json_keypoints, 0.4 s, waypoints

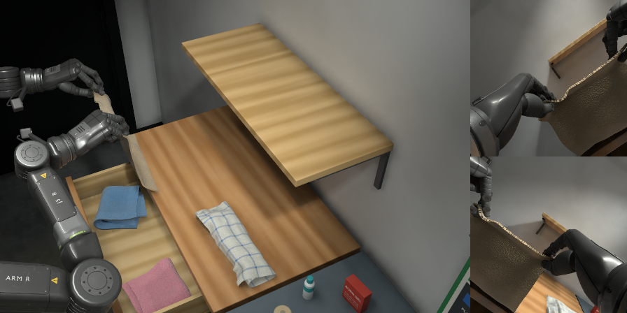R 521 49 985, 72 19 -66, 64 17 75, 0, tips 15 36 125, 24 51 126, 7 51 126, -10 43 56, -22 42 51. L 519 239 985, 73 -18 -66, -64 15 -75, 0, tips 16 -37 125, 24 -51 126, 2 -48 126, -10 -43 56, -22 -42 51. Base. Camera 348 -911 1771, 32 66 -68, 89 -45 -1
{"right": {"points": [434.0, 26.2, 1064.5, 514.3, 47.7, 977.4, 527.1, 51.1, 992.3], "thumb": [15.3, 36.0, 124.9], "index": [24.3, 50.6, 125.8], "middle": [7.2, 51.3, 126.2], "ring": [-10.1, 42.7, 55.9], "little": [-21.9, 41.6, 51.1]}, "left": {"points": [432.1, 261.3, 1064.7, 513.1, 240.9, 977.9, 525.9, 237.9, 992.9], "thumb": [15.8, -37.2, 125.2], "index": [24.4, -50.9, 125.9], "middle": [2.0, -47.9, 125.7], "ring": [-9.8, -42.6, 55.9], "little": [-22.0, -41.9, 51.0]}, "base": [0.0, 0.0, 0.000]}

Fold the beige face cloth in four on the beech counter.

{"right": {"points": [427.6, 41.2, 1101.0, 507.3, 61.7, 1013.1, 520.2, 65.2, 1027.9], "thumb": [16.6, 56.9, 117.2], "index": [21.0, 39.6, 121.3], "middle": [5.5, 41.2, 120.4], "ring": [-10.6, 42.2, 56.4], "little": [-21.5, 41.7, 51.1]}, "left": {"points": [425.8, 276.6, 1100.8, 506.2, 256.5, 1013.4, 519.2, 253.4, 1028.4], "thumb": [17.1, -58.0, 117.6], "index": [21.5, -40.8, 122.1], "middle": [4.7, -38.7, 120.5], "ring": [-9.9, -42.1, 56.4], "little": [-21.4, -41.1, 51.3]}}
